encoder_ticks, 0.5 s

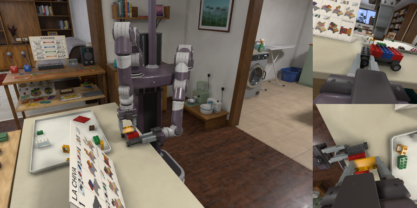R joints 31 36 30 117 10 -3 -37, 295 -332 95, -1 -1 -100, -6 -100 1, 63. L joints -40 97 46 18 -52 -78 15, 326 -259 22, -2 -100 1, -100 2 -1, 27. Torso joints 788. Base. Camera 1193 -638 662, -80 43 -41, 47 88 1
2400,2459,2391,3374,2158,2015,1628,63,1594,3150,2572,2247,1451,1157,2220,27,788,0,0,2048

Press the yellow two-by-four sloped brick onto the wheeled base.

2309,2485,2407,3308,2116,2038,1739,53,1595,3149,2572,2248,1450,1159,2219,0,788,0,0,2048
